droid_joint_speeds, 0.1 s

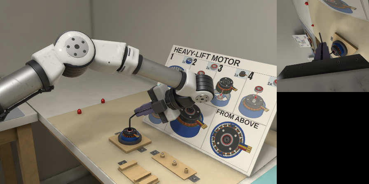R joints 6 115 141 60 75 115 129, 809 -77 948, -15 86 -50, 7 -49 -87, 3. Torso joints 571. Base. Camera 142 -568 1332, 75 56 -36, 60 -80 0

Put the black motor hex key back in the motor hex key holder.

[-0.03, 0.08, -0.03, 0.24, 0.07, -0.13, 0.00, 1.00, 0.000, 0.000, 0.000, 0.00]
